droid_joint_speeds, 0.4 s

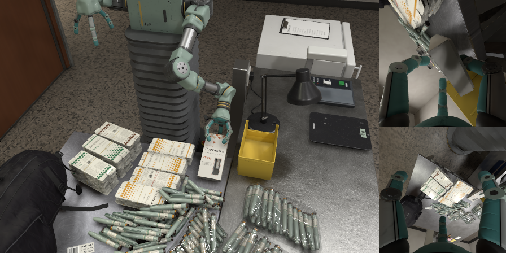R joints 122 32 -87 98 -108 133 113, 429 -141 1329, 0 0 -100, 0 100 0, 142, tips 0 -82 147, 71 41 147, -71 41 147. L joints 71 -9 135 111 137 121 5, 483 385 879, 87 0 -50, -50 0 -87, 62, tips 0 43 146, 32 -19 145, -32 -19 145. Torso joints 477. Camera 1561 576 1995, -70 -21 -68, -25 97 -3

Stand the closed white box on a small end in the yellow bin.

[0.00, 0.00, 0.00, 0.00, 0.00, 0.00, 0.00, 0.00, 0.000, 0.000, 0.000, 0.000, 0.000, 0.000, 0.000, 0.000, 0.000, 0.06, -0.02, -0.04, 0.07, -0.05, 0.02, 0.02, 0.56, 0.000, -0.002, -0.003, 0.000, 0.000, 0.000, 0.000, 0.000, 0.000, 0.000]
